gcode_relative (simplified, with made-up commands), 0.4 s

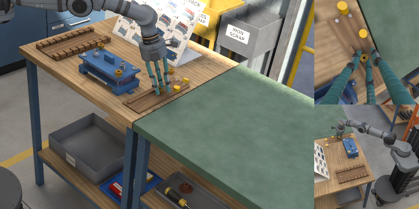R 579 -567 891, 11 -32 -94, 32 -88 34, 34. Base. Camera -559 -1476 1812, 64 52 -57, 68 -73 10

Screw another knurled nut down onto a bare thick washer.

G91 G1 X-0.7 Y-0.5 Z-1.1 A0.0 B0.0 C0.0 S23.5
